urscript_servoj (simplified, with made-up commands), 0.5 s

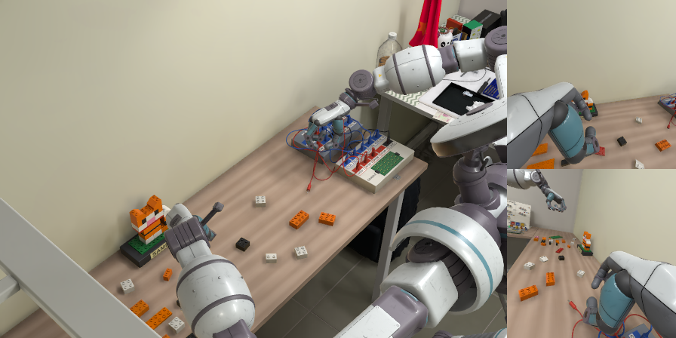R joints 134 60 -124 102 -27 33 127, 697 -192 125, -14 40 -91, 57 78 26, 9, tips 24 37 134, 26 79 136, 9 54 93. L joints 82 91 -49 114 107 -47 30, 638 399 277, 0 -58 -82, -100 1 0, 6, tips 24 -40 133, 26 -77 135, 9 -55 93. Torso joints 423. Camera -244 1157 1560, 50 -54 -68, -74 -67 -1
right: servoj([2.3322, 1.0440, -2.1696, 1.7749, -0.4656, 0.5710, 2.2219])
right: rq_move(235)
right: set_thumb([0.024, 0.037, 0.134])
right: set_index([0.026, 0.079, 0.136])
right: set_middle([0.009, 0.054, 0.093])
left: servoj([1.4313, 1.5846, -0.8479, 1.9973, 1.8652, -0.8135, 0.5313])
left: rq_move(243)
left: set_thumb([0.024, -0.040, 0.133])
left: set_index([0.026, -0.077, 0.135])
left: set_middle([0.009, -0.055, 0.093])
set_torso([0.423])

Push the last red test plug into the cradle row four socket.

right: servoj([2.3442, 0.9279, -2.3047, 1.7835, -0.4128, 0.4563, 2.5232])
left: servoj([1.4315, 1.5844, -0.8478, 1.9978, 1.8646, -0.8131, 0.5324])
left: rq_move(242)
left: set_thumb([0.024, -0.039, 0.133])
